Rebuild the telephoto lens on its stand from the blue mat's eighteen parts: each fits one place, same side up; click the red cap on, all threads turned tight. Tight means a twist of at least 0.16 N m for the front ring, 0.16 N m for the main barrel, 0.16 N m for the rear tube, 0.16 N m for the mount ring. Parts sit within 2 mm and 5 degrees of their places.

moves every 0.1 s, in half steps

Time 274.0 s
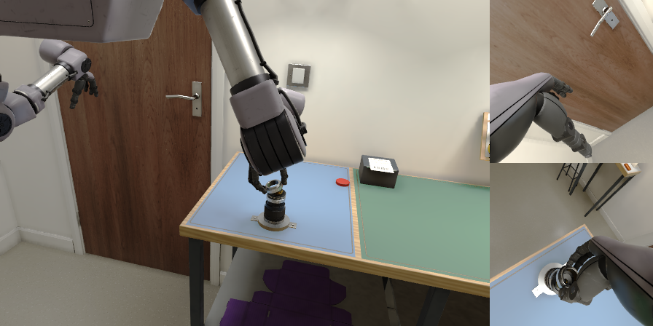C524 R525603455537593506408537490043t515516625i523574626m505574626r489540561l473537555e515545380 L363571541475594523478518404096t515512623i526395624m505394625r484394622l460398603e357558433

R502490501
R500488500t500511499i500494499m500494499r500501497l500501498
R500484500r500501497l500501498
R500484500499500502500t501511498m500494498l500501498
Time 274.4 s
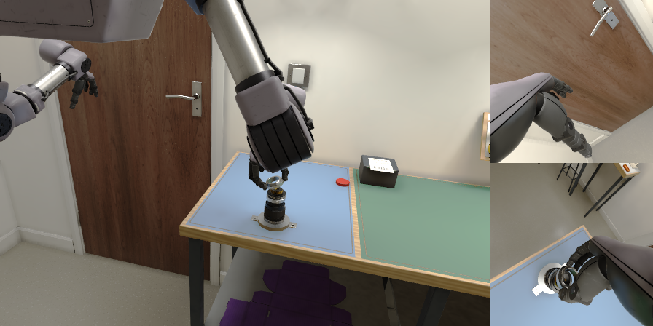C524 R525600455537593506408537490043t514515625i523573626m505574626r488541557l473538553e518543380 L363571541475594523478518404096t515512623i526395624m505394625r484394622l460398603e357558433

R502486501500498506500r500501498l500501498
R503486499499494513500
R507486498496492520500
R510488502495490524500t501514498m500493498r500501500l500501499
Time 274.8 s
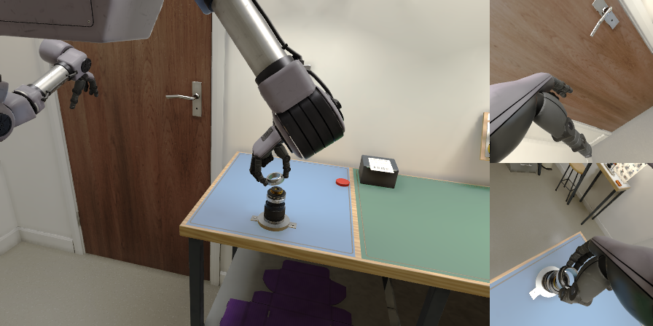C524 R525597455526596505405526485043t515515624i523573626m505574625r488542556l473539551e528536380 L363571541475594523478518404096t515512623i526395624m505394625r484394622l460398603e356558432

R516496504495488528500t501516498i499493498
R518506503495486530500m500492498l500501500
R516508504494488528500
R507510503496490522500
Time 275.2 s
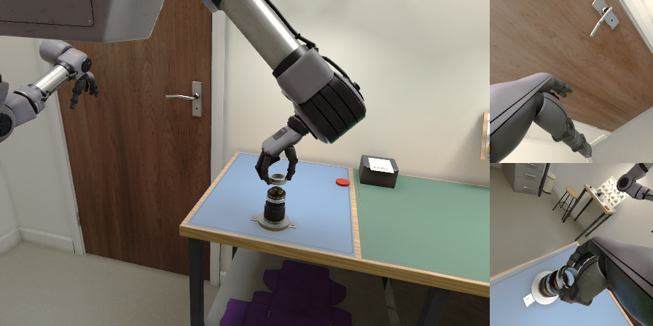C524 R528598456505600503403506476043t515516624i523573625m505574625r488543556l472540551e537531386 L363571541475594524478518404096t515512623i526395624m505394625r484394622l460398603e357558432

R506512502496494516500
R504512500496496509500
R502512501498498506500
R500512500
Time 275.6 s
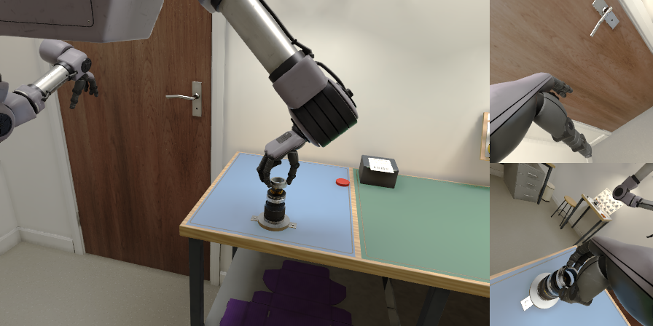C524 R528601456498600501404498473043t515516624i523573625m505574625r488543556l472540551e536534389 L363571541475594523478518404096t515512623i526395624m505394625r484394622l460398603e357558432

hold
R500502500
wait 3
R500500500
hold
hold
R498502499503500499500
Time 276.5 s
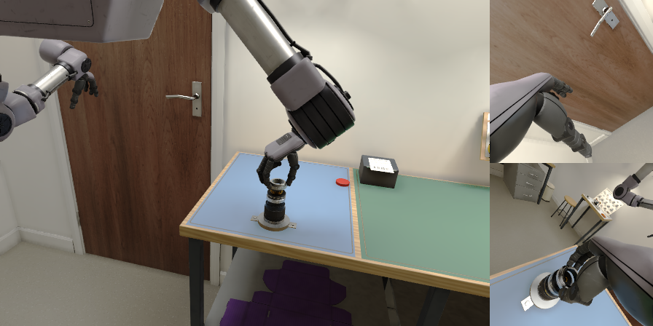C524 R528601456498600501404499473043t515516624i523573625m505574625r488543556l472540551e535535389 L363571541475594523478518404096t515512623i526395624m505394625r484394622l460398603e357558432

R496504499
R497506497503500499500
R498510499
R500510500
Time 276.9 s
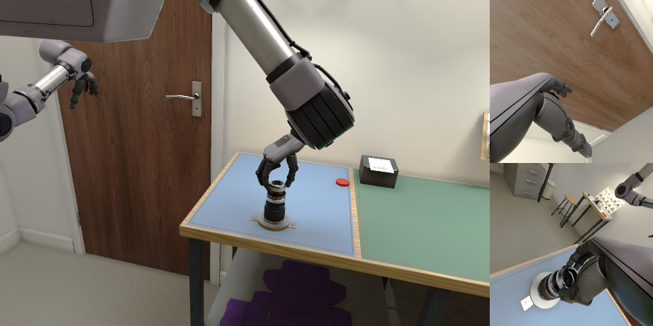C524 R528603455499600503404500473043t515516624i523573625m505574625r488543556l472540551e534535388 L363571541475594523478518404096t515512623i526395624m505394625r484394622l460398603e357558432

R500508500
R500508500
R500510500
R500508500
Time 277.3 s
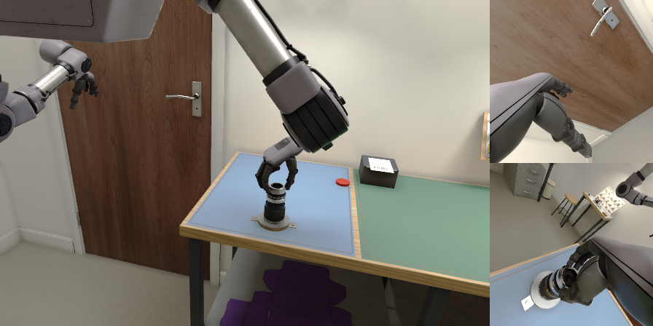C524 R528605455499600503404500473043t515516624i523573625m505574625r488543556l472540551e532537389 L363571541475594523478518404096t515512623i526395624m505394625r484394622l460398603e357558432

R500502500
hold
hold
R500502500500544500500
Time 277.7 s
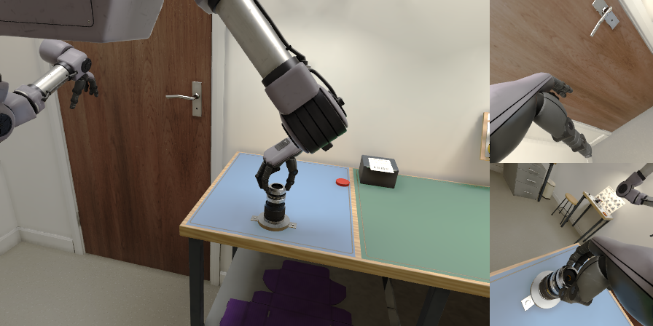C524 R527605456499600503403500477043t515515624i523573625m505573625r488543556l472540551e532537389 L362571541475594523478518404096t515512623i526395624m505394625r484394622l460398603e357558432

R497502501500592500500
R500500500500610500500t501514498i500494499m500494498
R499502502502610501500
R500502500503604499500
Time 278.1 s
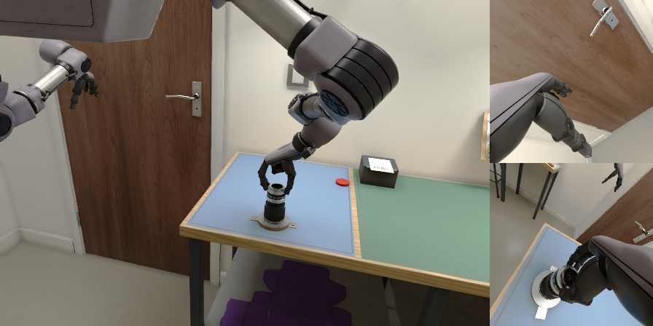C524 R527605456502600502415501553043t514516624i523574625m505574625r488543556l472540551e543518376 L363571541475594523478518404096t515512623i526395624m505394625r484394622l460398603e356558433

R500502500503598499500
R499502502502596501500
R499500502502592501500
R499500502503594499500
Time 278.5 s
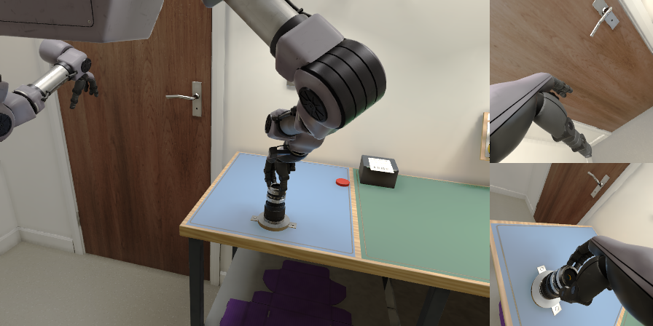C524 R527605456502600500471501596043t515516624i523574625m505574625r488543556l472540551e534518363 L363571541475594523478518404096t515512623i526395624m505394625r484394622l460398603e356558432

R500502500503598497500
R500502500501604496500
R502502501501608498500
R502502501501610498500
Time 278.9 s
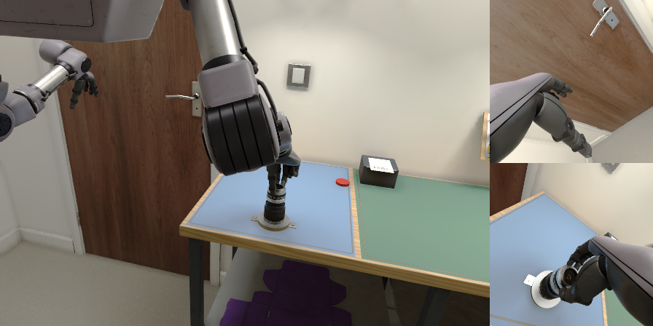C524 R528605456502600499547500588043t515516624i523574625m505574625r488543556l472540551e502535357 L362571541475594524478518404096t515512623i526395624m505394625r484394622l460398603e357558432

R502502501501610498500
R502502501499610497500
R503502499499610497500
R501500498499610497500
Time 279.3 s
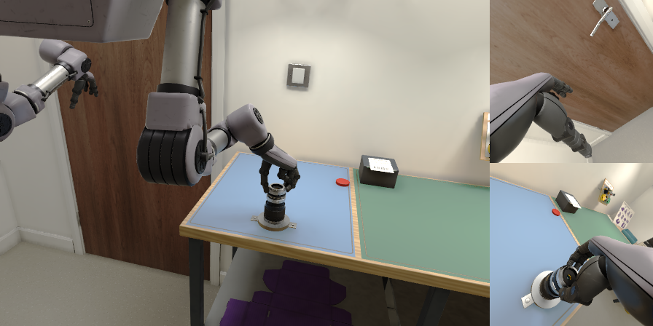C524 R528605456501600498597500526043t515516624i523574625m505574625r488543556l472540551e475549372 L362571541475594524478518404096t515512623i526395624m505394625r484394622l460398603e357558432

R501502498498610499500
R501502498498612499500
R501500498498610499500
R501500498498598499500
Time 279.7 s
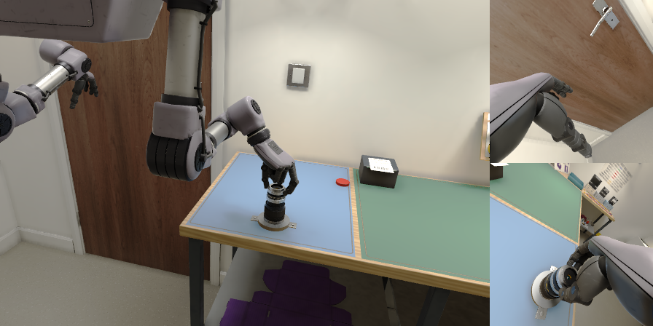C524 R528605456499600499585500447043t515516624i523574625m505574625r488543556l472540551e473557394 L363571541475594524478518404096t515512623i526395624m505394625r484394622l460398603e357558432

R501500498496554499500
R499500497497518501500
hold
hold
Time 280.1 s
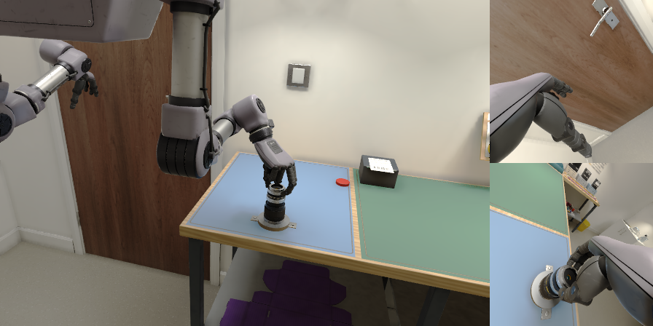C524 R528605456498600498576500434043t515516624i523574625m505574625r488543556l472540551e476559399 L363571541475594524478518404096t515512623i526395624m505394625r484394622l460398603e357558432

R500502500498500499500t501508499i500496500m500496499
Rt500502500i500499500m500499500
R498500499500498500500t500499500i500501500m500501500
R498500499500490500500
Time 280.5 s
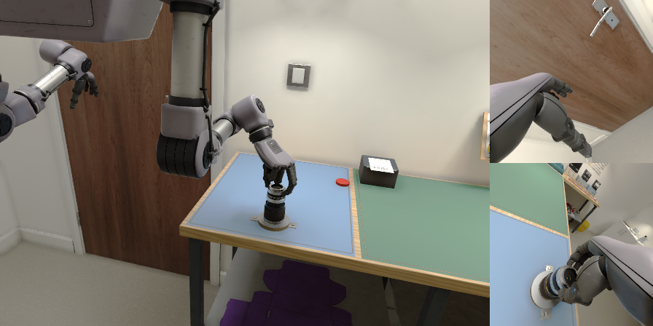C524 R528605456499600498577499436046t515514624i523575625m505575625r488543556l472540551e475559400 L363571541475594523478518404096t515512623i526395624m505394625r484394622l460398603e357558432

R498502499503452499500i500501500m500501500
R498502499507412498500t500499500i500501500m500501500
R499500497504396500500t500496500i500504500m500504500
R500498500503388499500t500496500i501506500m500505500r500498504l500499503
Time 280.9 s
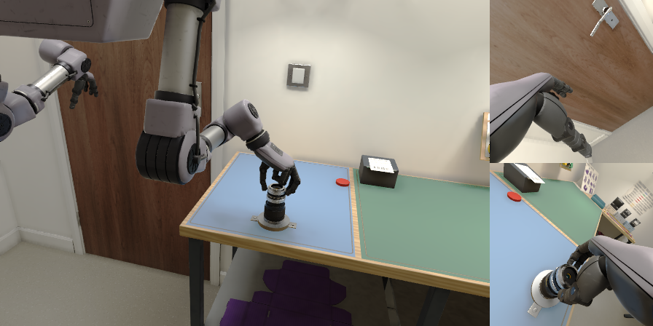C524 R528606456500600499600500495051t515512624i523578625m505578625r488543556l472540551e471555385 L362571541475594523478518404096t515512623i526395624m505394625r484394622l460398603e356558433

R499498502503388499500t500498500r500499505l501498505
R498498499502388501500m500502500r500499505l501498506
R500498500502386501500t500501500r500499505
R499498502502388501500r500499505l500500503
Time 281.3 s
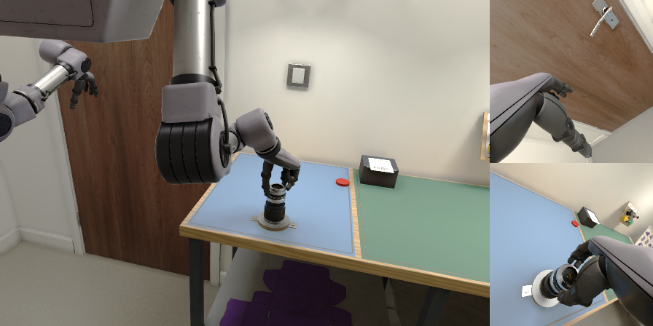C524 R528606456501600498570501572055t515511624i524582625m505581625r489541563l473538557e485544364 L363571541475594523478518404096t515512623i526395624m505394625r484394622l460398603e356558433

R497498501502386501500i500499500r500499504l500500502
R498498499504388501500
R500496500501394503500
R500498500501400503500
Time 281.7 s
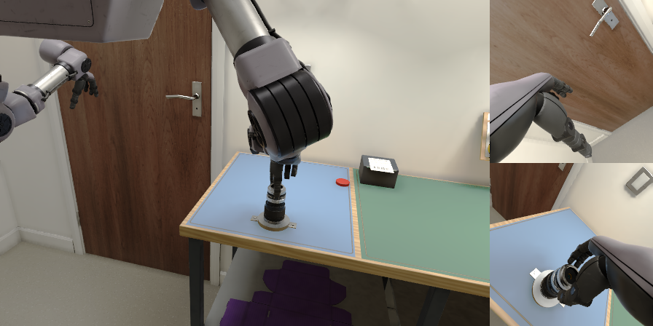C524 R527605456501600499494501600055t515512624i524582625m505581625r489540566l473538559e517527357 L363571541475594523478518404096t515512623i526395624m505394625r484394622l460398603e356558433

R500498500501404503500
R501500498499406502500
R502498501497404501500
R499496502499402504500
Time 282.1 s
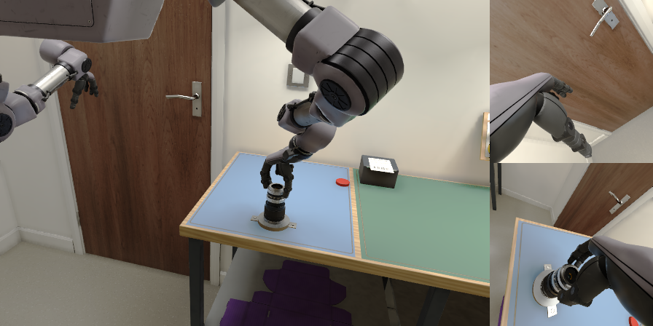C524 R528606455502600500431502572055t515512624i524581625m505581625r489540566l473538559e541514369 L363571541475594523478518404096t515512623i526395624m505394625r484394622l460398603e357558433

R499496502499396504500
R500496500499390502500
R498498499497390501500
R500498500497388501500
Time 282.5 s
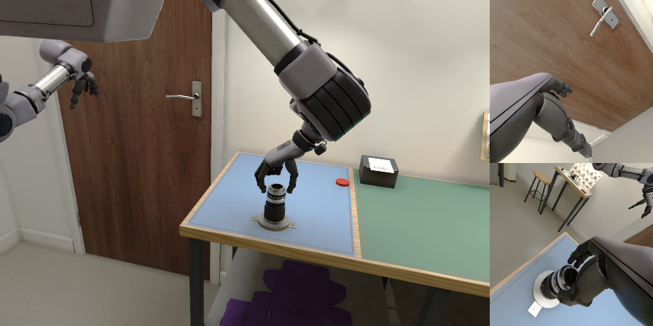C524 R528605455501600501400501498055t515512624i524581625m505581625r489540566l473538559e538529382 L363571541475594524478518404096t515512623i526395624m505394625r484394622l460398603e357558432

R499498502497400501500
R499498502496438500500
R500498500496480500500
hold
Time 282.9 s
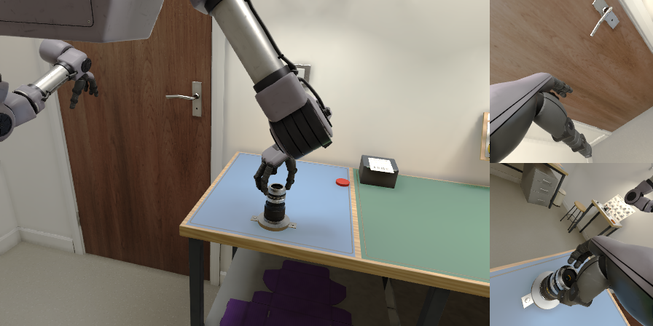C524 R528605455500600500408500461055t515512624i524581625m505581625r489540566l473538559e528542393 L363571541475594523478518404096t515512623i526395624m505394625r484394622l460398603e357558432

R502500501
Rt500502500i500498500m500498500
Rt500505500i500495500m500495500
Rt500505500
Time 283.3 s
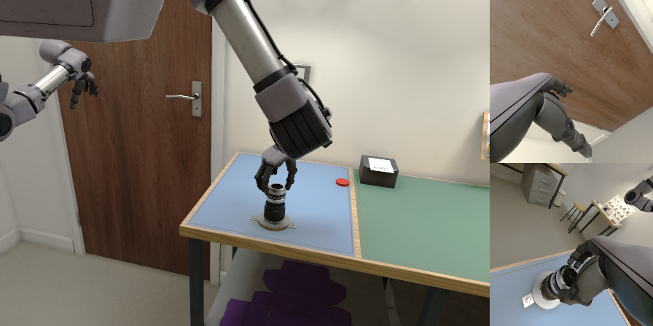C524 R528605455500600500408500461049t515514624i523578625m505578625r489540566l473538559e528542393 L363571541475594523478518404096t515512623i526395624m505394625r484394622l460398603e357558432

R500500500501502498500t500505500i500495500m500495500
Rt500499500i500495500m500495500
R498500499500502500500i500495500m500495500
Rt500504500i500499500m500499500
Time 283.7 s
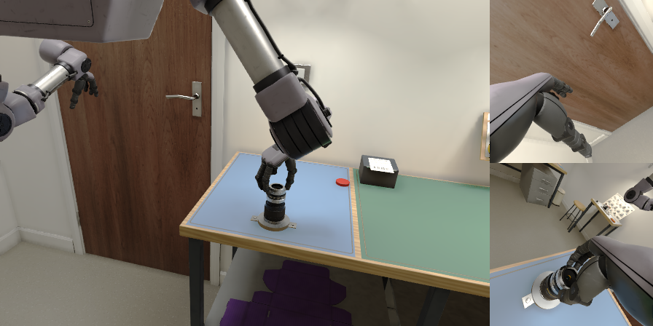C524 R527605455500600500407500462046t515513624i523574626m505574626r489540566l473538559e528542393 L362571541475594523478518404096t515512623i526395624m505394625r484394622l460398603e357558432

R502500501500502500500t501510499i500499499m500499499r500500499l500500499
Rt501515498i500497499m500498499r500500497l500500497
R500500500500502500500t501513498i500495499m500496498
R498500499500512500500i499493499m500493498r500500497
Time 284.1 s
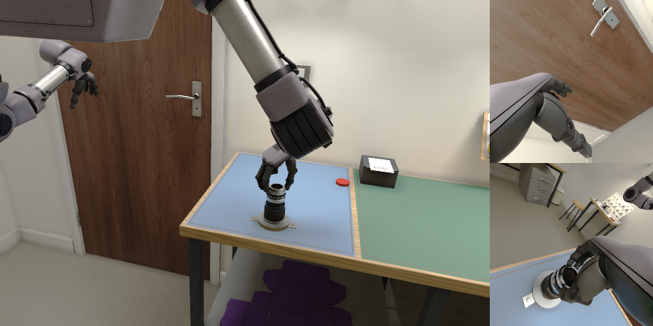C524 R528605456501600500406501465044t515516624i523575625m505575625r489540563l473538556e528542393 L363571541475594523478518404096t515512623i526395624m505394625r484394622l460398603e357558433

R498500499500550500500r500500497l500500498
R498500499500586500500m500494499l500500498
R500500500502606501500t501513498i500495499m500495499r500500497l500500498
R500500500502608501500l500501498
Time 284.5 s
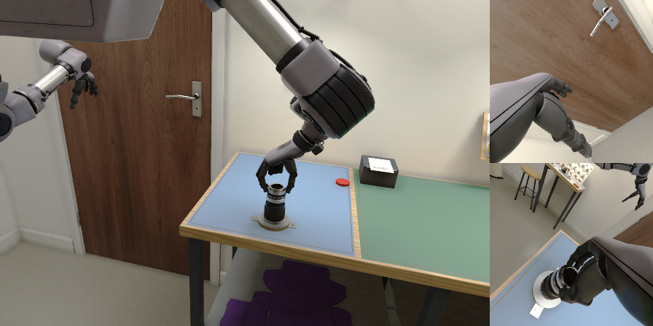C524 R528605456501600499404501529044t514516624i523575625m505575625r489540559l473538554e539528381 L363571541475594523478518404096t515512623i526395624m505394625r484394622l460398603e356558432

R500500500502606501500r500501497l500501498
R499502502503600499500
R500500500503596499500t502512499i499494500r500501498l500501498
R500500500504594500500
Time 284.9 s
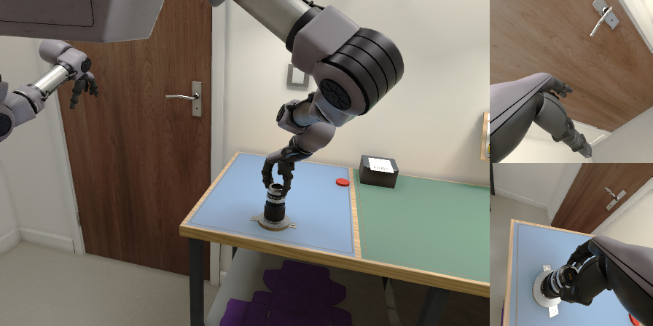C524 R528605456500600498450501586044t515517624i523576625m505575625r488541557l472539552e541514369 L363571541475594523478518404096t515512623i526395624m505394625r484394622l460398603e356558433

R499500502504594500500
R497500501503594499500i499493499r500501499l500501499
R500500500501600498500
R500500500501606498500
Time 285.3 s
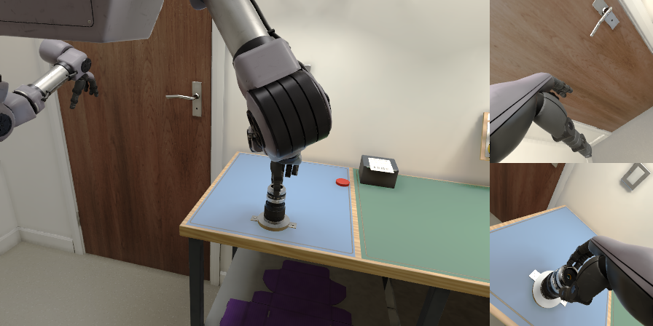C524 R528605456499600499520501598043t515517624i523575626m505575625r488542556l472540551e517527357 L363571541475594524478518404096t515512623i526395624m505394625r484394622l460398603e356558432

R500502500501612496500
R502502501500612496500
R502500501499614497500
R502500501499614497500
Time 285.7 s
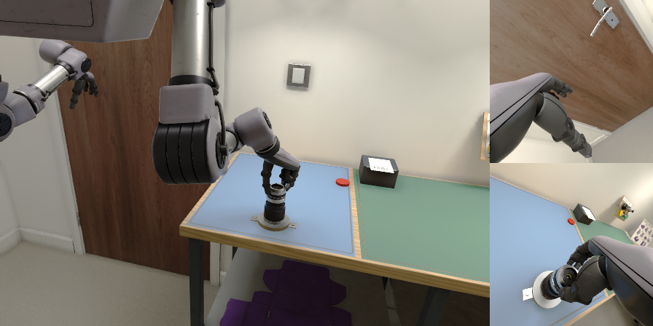C524 R528605456499600500587500548043t515517625i523575625m505575625r488542556l472540550e483545365 L362571541475594524478518404096t515512623i526395624m505394625r484394622l460398603e357558432

R503500499499612497500
R501500498498610499500
R501500498498612499500
R501500498498616499500
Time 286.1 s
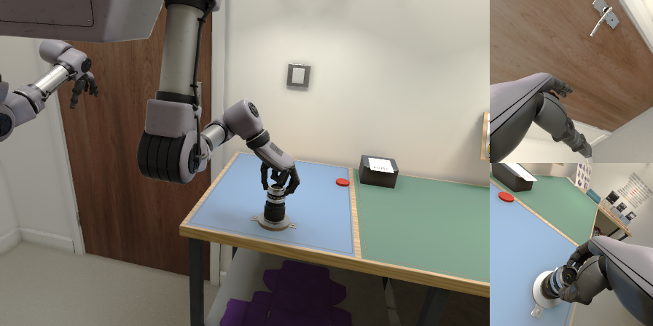C524 R528605456500600502594501466043t515516625i523575625m505575625r488542556l472540550e471555386 L362571541475594524478518404096t515512623i526395624m505394625r484394622l460398603e357558432

R501500498496600499500
R500500500496560499500
hold
hold
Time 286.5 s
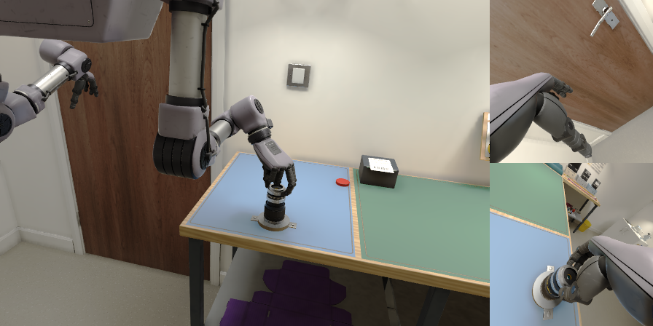C524 R528605456501600501576500434043t515516625i523575625m505575625r488542556l472540550e474559398 L363571541475594523478518404096t515512623i526395624m505394625r484394622l460398603e357558432

hold
Rt501509499i500496499m500496499
Rt500502500i500499500m500499500
R501500498500498500500t500499500i500501500m500501500
R501500498500490500500
